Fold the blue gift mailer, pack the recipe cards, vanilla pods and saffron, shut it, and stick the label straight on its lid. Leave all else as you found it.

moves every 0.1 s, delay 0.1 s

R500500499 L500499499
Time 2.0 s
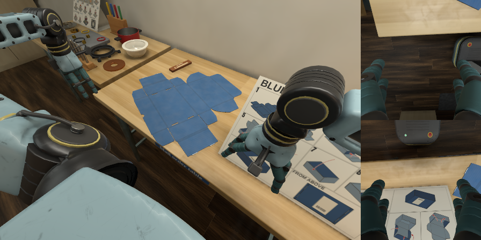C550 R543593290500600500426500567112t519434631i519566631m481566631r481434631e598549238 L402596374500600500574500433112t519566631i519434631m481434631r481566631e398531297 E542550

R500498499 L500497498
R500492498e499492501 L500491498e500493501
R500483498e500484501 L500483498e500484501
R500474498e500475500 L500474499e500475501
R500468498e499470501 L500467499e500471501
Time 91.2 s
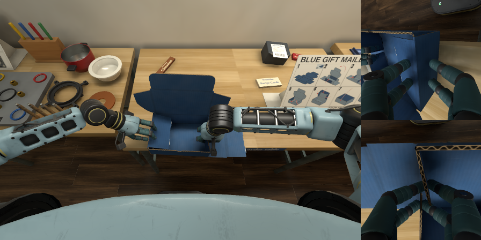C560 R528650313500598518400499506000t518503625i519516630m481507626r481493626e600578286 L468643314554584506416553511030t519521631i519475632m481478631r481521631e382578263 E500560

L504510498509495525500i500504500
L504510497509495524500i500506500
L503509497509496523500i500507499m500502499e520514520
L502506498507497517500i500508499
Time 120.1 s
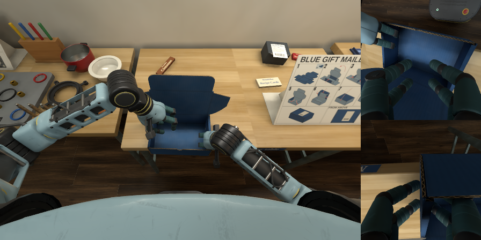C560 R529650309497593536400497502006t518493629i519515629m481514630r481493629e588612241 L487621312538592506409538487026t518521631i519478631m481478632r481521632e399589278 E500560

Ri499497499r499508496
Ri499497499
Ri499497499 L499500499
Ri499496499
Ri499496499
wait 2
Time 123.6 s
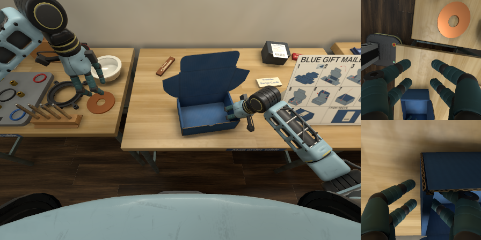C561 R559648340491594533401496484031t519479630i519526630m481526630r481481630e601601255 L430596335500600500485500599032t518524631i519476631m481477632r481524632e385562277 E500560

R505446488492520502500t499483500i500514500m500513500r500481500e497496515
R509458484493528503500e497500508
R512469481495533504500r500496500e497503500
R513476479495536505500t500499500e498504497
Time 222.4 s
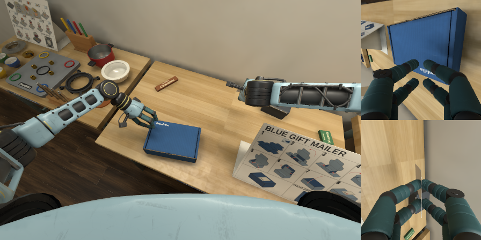C561 R565625352527571565531430564000t519495630i519507631m481507630r481495630e610553281 L468650330562576482427565521006t518511631i519489631m481489631r481511631e396588275 E500560

R432506470510494497500e456519536
R433508470510494497500e449522535
R434511469510494497500
R435515469510494496500
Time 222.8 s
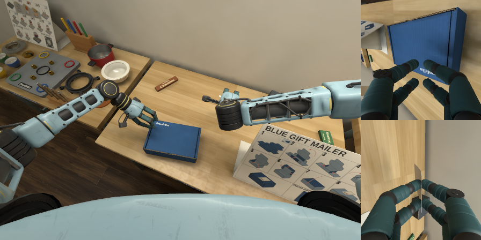C561 R544627343526562574524422558000t519495630i519507631m481507630r481495630e598559293 L468650330562576482427565521006t518511631i519489631m481489631r481511631e396588275 E500560

R436519468510494496500e435537520
R438523468510494496500e432538513
R438525468510494497500e431538506
R439526468510494497500e431538498
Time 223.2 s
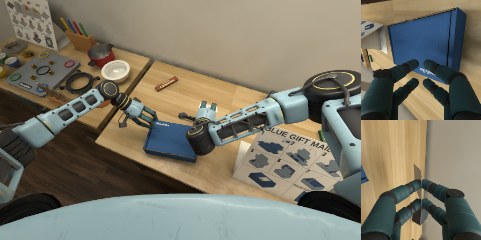C561 R524633334524553582517415550000t519495630i519507631m481507630r481495630e578570300 L468650330562576482427565521006t518511631i519489631m481489631r481511631e397588275 E500560

R439526467510494497500e432538490
R440526467510494497500e433535483
R450521472508494497500
R468513481505496498500
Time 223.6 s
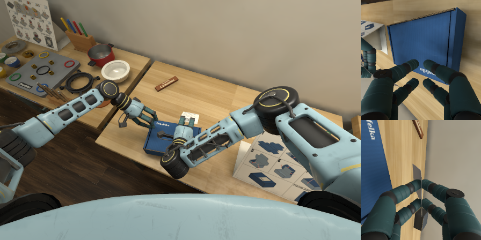C561 R502642323520541589510409540000t519495630i519507631m481507630r481495630e551585297 L468650330563576482427565521006t518511631i519489631m481489631r481511631e397588275 E500560

hold
hold
hold
hold
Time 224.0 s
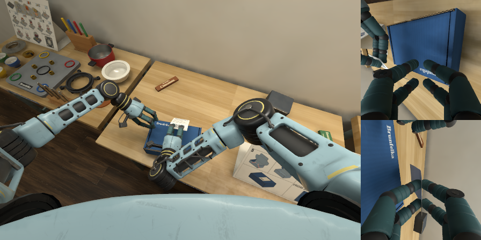C561 R496645320519538591507407537000t519495630i519507631m481507630r481495630e547587295 L468650330563576482427565521006t518511631i519489631m481489631r481511631e397588276 E500560

Ri500486493r500509496
R500500499
R499503495t500506498i500488494m500489495r500508497
R498508488499500501500t500505498i500489494m500490495r500507497
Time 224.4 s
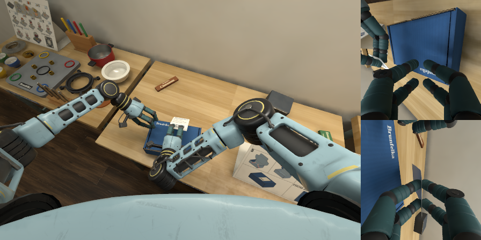C561 R496645320518538591507407537000t519495630i519507631m481507630r481495630e547587295 L468650330563576482427565521006t518511631i519489631m481489631r481511631e397588275 E500560

R498514481496499501500i500489495m500491496
R497517477494499502500t500505498i500490495r500506497
R497520477491500502500m500492496
R497522479488500502500t500504498
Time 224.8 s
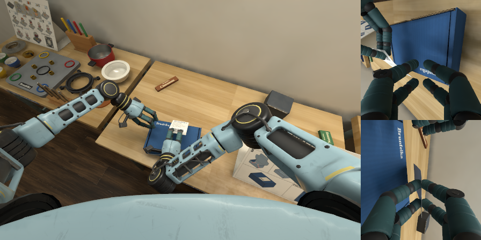C561 R494649315517542589508409541000t519495631i519507631m481507630r481495630e546590292 L468650330563576482427565521006t518511631i519489631m481489631r481511631e397588275 E500560

R498524482485500503500i500491496r500506498e503507496
R498525485483500503500
R499522488484500503500
Rm500493497
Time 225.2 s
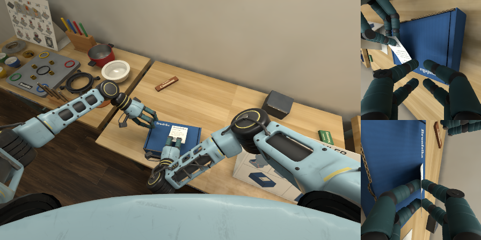C561 R493656310516553583510415552000t519494631i519507631m481507630r481494630e547592291 L468650330563576482427565521006t518511631i519489631m481489631r481511631e397588276 E500560

R501506496494500502500
Rt500504499
R501500499
hold
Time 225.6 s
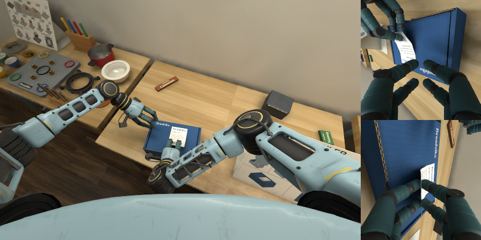C561 R493660308515562577512421560000t519494631i519507631m481507630r481495631e548593291 L468650330563576482427565521006t518511631i519489631m481489631r481511631e397588276 E500560

hold
hold
R502500500
R503500500
hold
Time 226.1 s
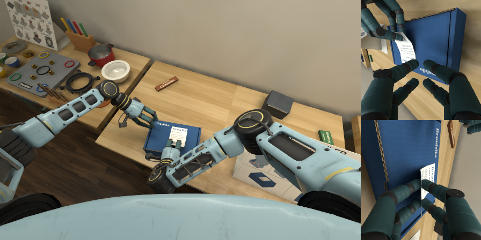C561 R493660308515562577512421561000t519494631i519507631m481507630r481495631e549593291 L468650330563576482427565521006t518511631i519489631m481489631r481511631e397588276 E500560

hold
hold
R501500499 L523503496
L545507493500500501500
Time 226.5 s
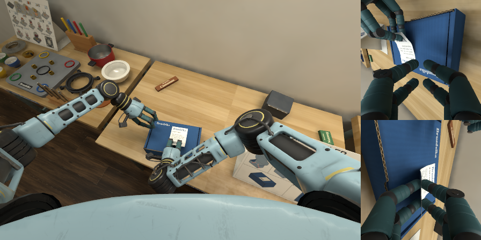C561 R494660308515562577512421561000t519494631i519507631m481507630r481495631e549593291 L469650330563576482427565521006t518511631i519489631m481489631r481511631e398589276 E500560

L565511490
L569513489e534513517
L562517488500500501500
L549520489
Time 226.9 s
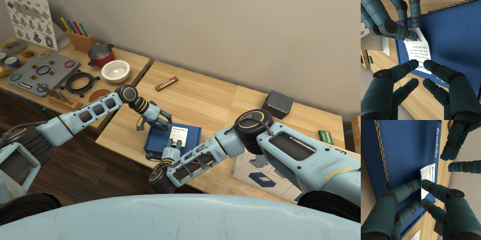C561 R494660308515562577512421561000t519494631i519507631m481507630r481495631e549593291 L487654328562576482426564521006t518511631i519489631m481489631r481511631e405592279 E500560

L534522490
L522523492
L512522495
L506520497
